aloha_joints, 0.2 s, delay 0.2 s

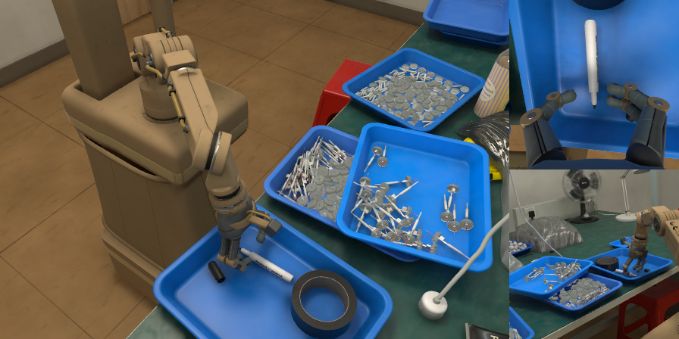R joints 33 57 49 -8 73 32, 475 -215 20, 27 5 -96, 1 -100 -5, 37, tips 0 -30 110, 10 22 109, -10 22 109. Torso joints 280. Camera 719 -547 642, -41 57 -71, 81 58 0
[0.570, 0.999, 0.857, -0.145, 1.281, 0.557, 0.35, 0.000, -0.030, 0.110, 0.010, 0.022, 0.109, -0.010, 0.022, 0.109, 0.280]

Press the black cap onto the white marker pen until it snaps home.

[0.525, 1.076, 0.726, -0.187, 1.283, 0.614, 0.33, 0.000, -0.025, 0.109, 0.010, 0.023, 0.109, -0.010, 0.023, 0.109, 0.280]
